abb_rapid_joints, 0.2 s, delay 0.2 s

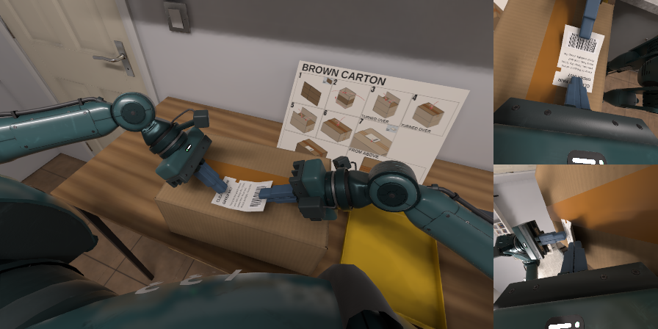R joints 52 30 -68 114 83 -47 -116, 356 89 175, -6 86 -50, 3 -50 -87, 0. L joints 35 76 -43 127 104 -60 -46, 347 189 166, 7 -65 -76, -100 -9 -1, 0. Torso joints 482. Base. Head 22 47. Camera 102 29 540, 63 25 -73, 37 -93 0
T_ROB_R: MoveAbsJ [51.6,30.2,-68.0,114.4,83.3,-47.0,-116.2], vmax, fine, tool0;
T_ROB_R: g_MoveTo 0.0;
T_ROB_L: MoveAbsJ [35.0,76.1,-43.5,127.5,103.8,-59.9,-46.3], vmax, fine, tool0;
T_ROB_L: g_MoveTo 0.0;
Set_torso [481.9];
Set_base [0.0,0.0,0.0];
Set_head [21.9,47.0];

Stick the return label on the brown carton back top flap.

T_ROB_R: MoveAbsJ [51.7,30.2,-67.9,114.5,83.3,-47.1,-116.1], vmax, fine, tool0;
T_ROB_R: g_MoveTo 15.0;
T_ROB_L: MoveAbsJ [34.8,75.7,-43.9,127.2,103.0,-60.1,-46.2], vmax, fine, tool0;
Set_base [0.1,-0.2,0.0];
Set_head [21.8,47.0];
